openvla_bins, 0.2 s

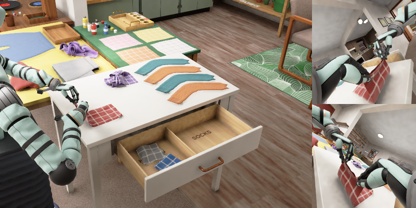R -339 39 1582, -10 34 93, 32 -88 36, 0, tips 13 30 105, 18 40 105, 4 43 106. L -397 -12 1656, 49 85 17, -84 42 33, 0, tips 12 -32 105, 16 -42 105, 1 -41 106. Base. Camera 1853, 2 -84 -55

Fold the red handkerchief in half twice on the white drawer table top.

140 116 130 116 122 140 0 128 128 128 128 128 128 128 128 128 140 116 130 121 117 142 0 128 128 128 128 128 128 128 128 128 128 128 128
